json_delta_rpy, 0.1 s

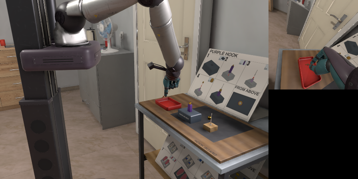R 465 151 83, -10 17 -98, 24 96 14, 0, tips 15 38 124, 16 53 126, 6 44 71, -10 40 63, -21 40 57. Base. Camera 273 -898 461, 3 95 -32, 100 -4 -3

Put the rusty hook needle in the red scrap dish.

{"arm": {"position": {"x": -1.2, "y": 0.4, "z": -4.7}, "rotation": {"roll": 0.0, "pitch": 0.1, "yaw": -0.5}}}
